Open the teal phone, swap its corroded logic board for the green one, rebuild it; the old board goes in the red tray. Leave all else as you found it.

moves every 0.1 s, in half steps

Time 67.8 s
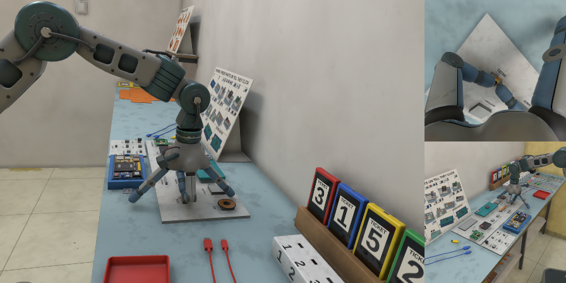C518 R493597416501600500471500596009t500486628i623500639m500514628r377500639e429506392

R470452533
R443462560i501500499r499500499
R423480582499500498500
R412492591
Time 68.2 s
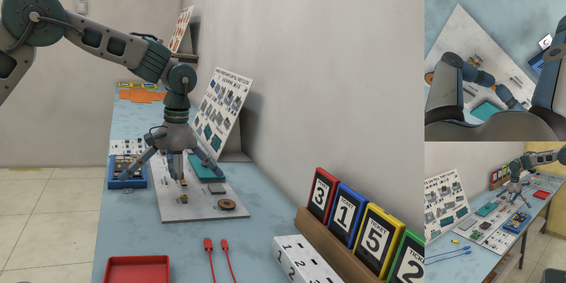C518 R482589427502600500471501596009t500486628i624500639m500514628r376500638e421500395

R409498594500500500500
R410500595e464492525
R411500593501500502500e468496524
R411500593e470492530
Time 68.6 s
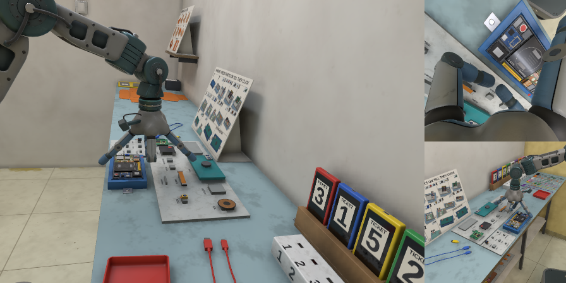C518 R463589447503600500472501596009t500486628i624500638m500514628r376500638e412498401

R415500592
R423502582500500500500
R439504561
R459508542
